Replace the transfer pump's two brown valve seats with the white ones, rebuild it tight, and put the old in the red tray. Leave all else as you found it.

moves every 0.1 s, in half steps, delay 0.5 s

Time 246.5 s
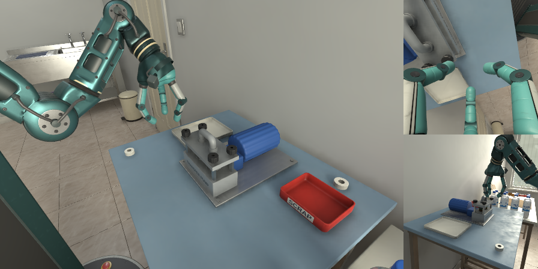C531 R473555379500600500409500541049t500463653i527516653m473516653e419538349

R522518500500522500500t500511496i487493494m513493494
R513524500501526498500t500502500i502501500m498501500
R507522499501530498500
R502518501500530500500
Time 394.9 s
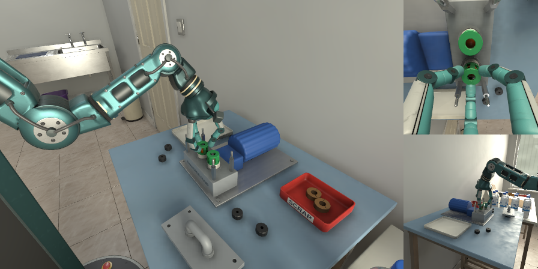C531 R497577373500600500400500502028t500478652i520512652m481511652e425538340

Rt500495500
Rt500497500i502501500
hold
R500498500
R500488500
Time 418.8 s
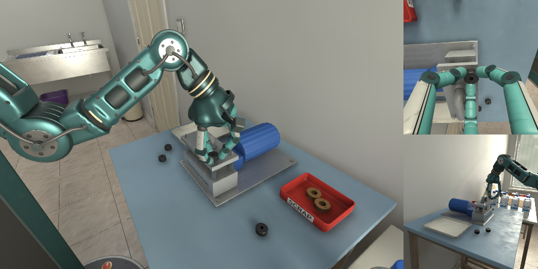C531 R504569348500600500400500504020t500483652i516509652m484509652e429538331

R500500500500576500500
R502500501500572500500
R502500501500544500500
hold
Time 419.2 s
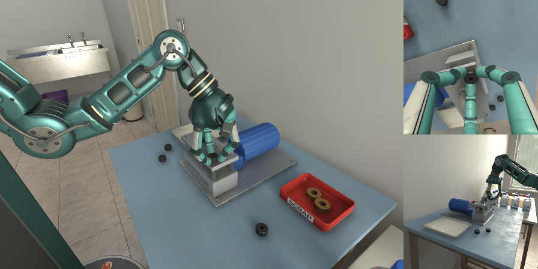C531 R504569348500600500406500535020t500483652i516509652m484509652e430537333

R502500501500502500500
hold
hold
Rt500508497i490495495m510495495
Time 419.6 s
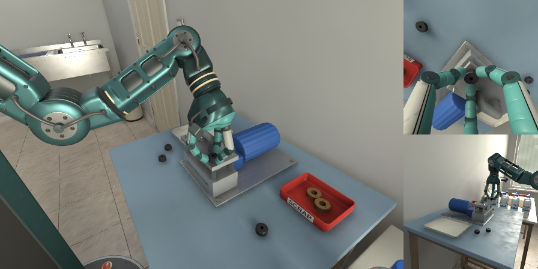C531 R504569348500600500437500578020t500483652i516509652m484509652e435534337

Rt500503499i496498499m503498499
Rt500499500i501500500m499500500
Rt500499500m499501500
Rt500498500i501501500m498501500
Rt500498500i502501500m498501500
Rt500494500i505503500m495503500
Rt500494500i506503500
Rt500495500i504502500
Ri501501500
R498498499
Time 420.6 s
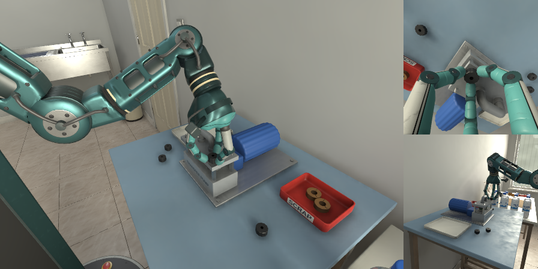C531 R504569348500600500439500579024t500481653i518511653m482510652e436533338

R498484499
R502472496
R516470481
R532480465
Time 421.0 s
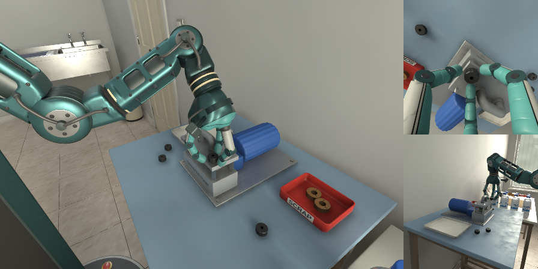C531 R504569348500600500439500579035t500475653i523514653m478513652e436533338

R544506449
R552534439
R552546437
R552546437
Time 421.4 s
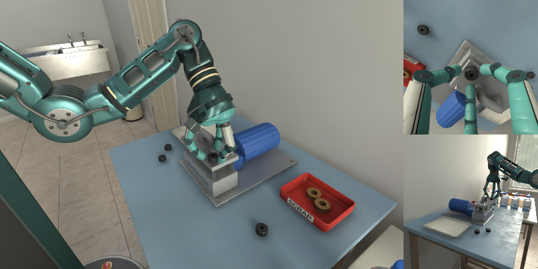C531 R504566348500600500439500579036t500474653i523514653m477513652e436532338

R552548439
R551550441
R542558454
R529566470
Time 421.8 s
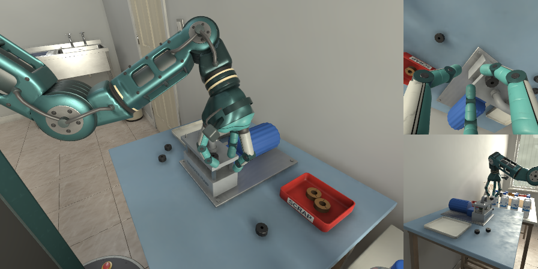C531 R513567337500600500439500579036t500474653i523513653m477513652e442529334

R513560484498502499500
R504546497
R499526502
hold
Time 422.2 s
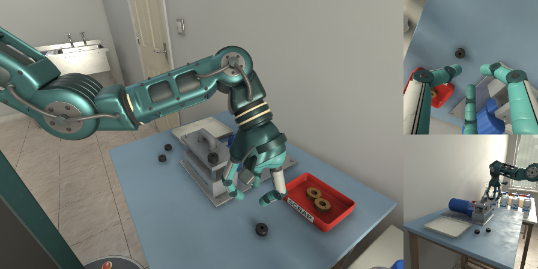C531 R524578324499600500439499579036t500474653i523513653m477513652e449525328

hold
hold
R500516500
R500530500
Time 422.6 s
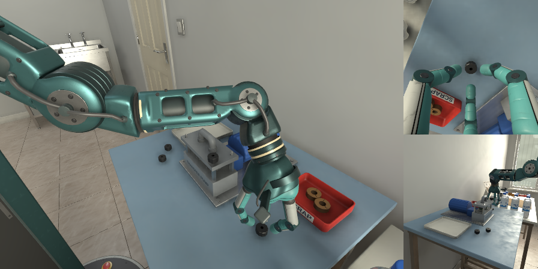C531 R528590319499600500440500580036t500474653i523513653m477513652e453520327

R500532500
R500526500501500498500
R500514500
hold
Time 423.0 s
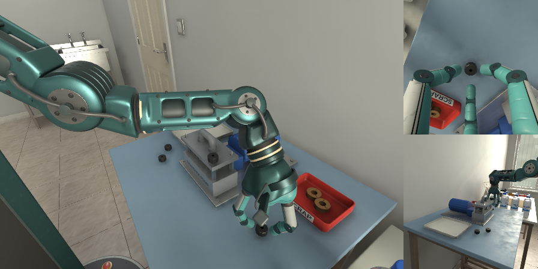C531 R528591320500600500440500580036t500474653i523513653m477513652e453521327

R500500500
hold
hold
Rt500503500i497498500m502499500
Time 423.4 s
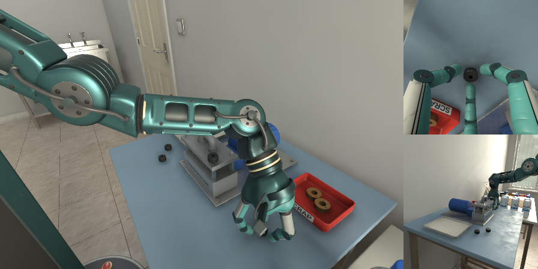C531 R528598320500600500440500580036t500474653i523513653m477513652e455518327

Rt500505500i495497500m504498500
Rt500505500
Rt500505500i495497500m504498500
Rt500505500i495497500m504498500
Rt500505500i495497500m504498500
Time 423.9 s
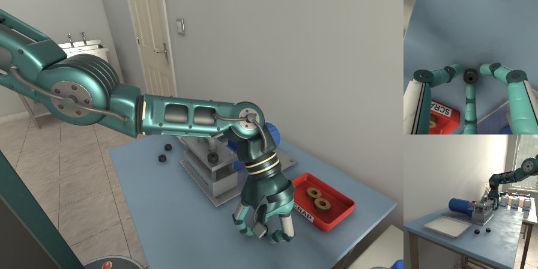C531 R528598320500600500440500580036t500474653i523513653m477513652e456518327

Rt500501500i499499500m502499500
Rt500504498i494497497m505497498
Rt500508496i489494494m510494495
Rt500512494i485492491m514492492
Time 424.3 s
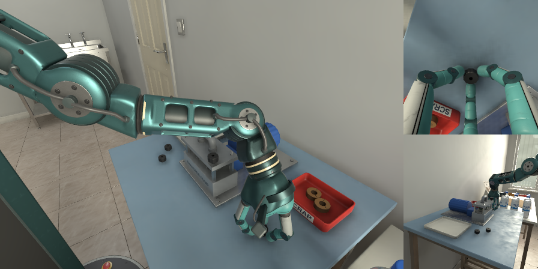C531 R528598320500600500440500580026t500479653i519511653m481511652e455518327

R500498500t500511495
R499482502500498500500i487492493
R499466506500494500500
R493452519500484500500
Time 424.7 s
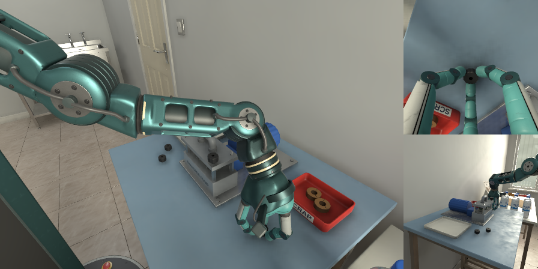C531 R528598320500600500440500580022t500482653i516509653m482510653e455518327

R487444534500474500500
R484444541500468500500
R484450541501466503500
R485454542501466503500
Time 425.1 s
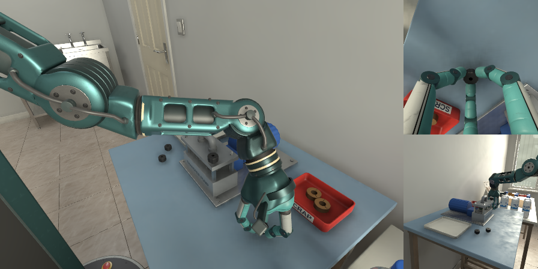C531 R528596320500600500439500579020t500482652i515509652m483510652e454519327

R487456543500466500500
R485460542500466500500
R485458542502466501500
R485458542502466501500
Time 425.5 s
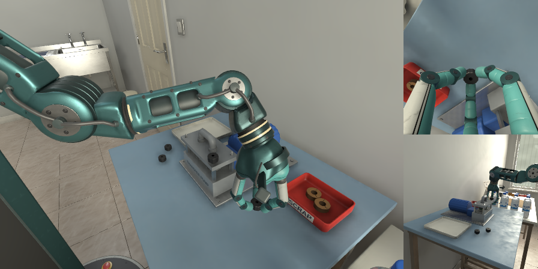C531 R525584327500600500424500565020t500482652i515509652m483510652e447526328

R484458544500466500500
R485458542500466500500
R485460542502466501500
R485464542502468501500
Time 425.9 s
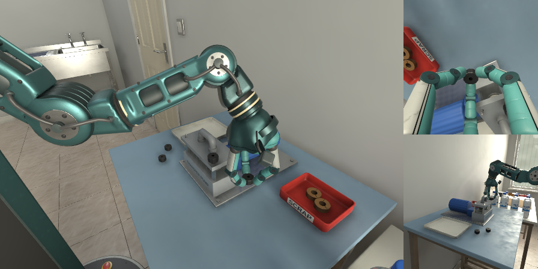C531 R522575337500600500410500543020t500482652i515509652m483510652e443529330

R486470540500468500500
R487488534500474500500
R493506523500482500500
R496510512
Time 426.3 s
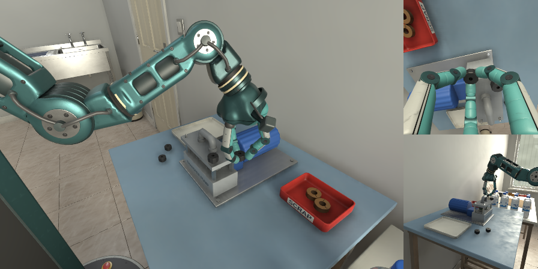C531 R519565346500600500402500518020t500482652i515509652m483510652e441530333

R499504502502498501500
hold
R500500500
hold
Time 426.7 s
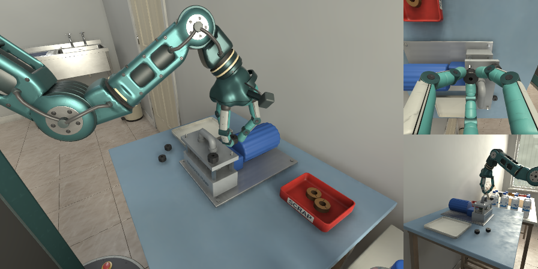C531 R516561354500600500400500497020t500482652i515509652m483510652e441530335

hold
hold
hold
hold
